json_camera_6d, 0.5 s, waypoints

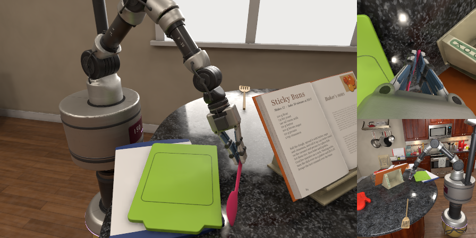R 189 114 770, 39 91 12, 83 -30 -47, 8. Camera 503, -1 -89 -45
{"arm": {"position": [0.189, 0.114, 0.770], "rotation": [0.398, -0.282, 0.873, 0.829, -0.298, -0.474], "gripper": 0.008}}

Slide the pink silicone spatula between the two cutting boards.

{"arm": {"position": [0.211, 0.092, 0.823], "rotation": [0.398, -0.296, 0.868, 0.829, -0.291, -0.479], "gripper": 0.000}}
